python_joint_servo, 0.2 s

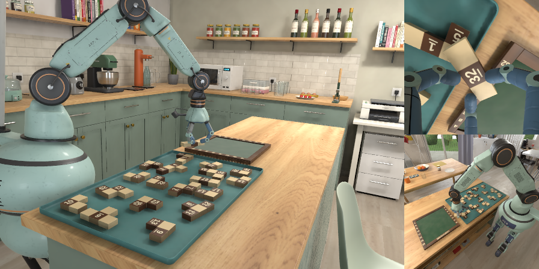R joints 39 34 101 7 40 -42, 382 -326 913, 0 0 -100, 100 -4 0, 36, tips 0 -25 132, 26 14 133, -21 11 132. Torso joints 291. Base. Camera -690 -880 1245, 87 43 -24, 45 -89 5
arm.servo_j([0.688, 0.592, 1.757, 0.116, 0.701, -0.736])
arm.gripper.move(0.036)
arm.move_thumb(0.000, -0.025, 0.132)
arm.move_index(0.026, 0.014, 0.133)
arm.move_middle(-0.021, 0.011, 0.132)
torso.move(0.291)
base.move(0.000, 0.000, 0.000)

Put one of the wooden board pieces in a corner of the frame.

arm.servo_j([0.608, 0.670, 1.593, 0.108, 0.778, -0.915])
arm.gripper.move(0.021)
arm.move_thumb(0.000, -0.024, 0.132)
arm.move_index(0.018, 0.010, 0.130)
arm.move_middle(-0.017, 0.010, 0.130)
